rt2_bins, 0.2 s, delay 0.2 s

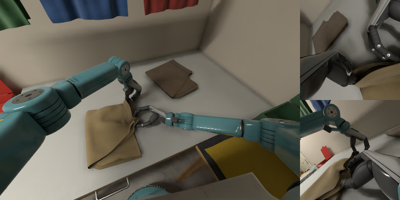R 435 -18 880, -15 95 -28, 98 17 6, 41, tips 15 19 124, 21 75 125, 4 75 125. L 577 -1 871, -7 37 -93, -41 84 36, 20, tips 15 -29 124, 21 -64 125, 4 -64 125. Base. Head -12 50. Camera 139 -16 1370, 63 -13 -77, -21 -98 0

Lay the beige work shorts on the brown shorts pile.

0 130 116 129 128 128 128 147 128 128 128 128 128 128 128 128 128 130 117 128 119 127 128 201 128 128 128 128 128 128 128 128 128 128 128 128 128 128
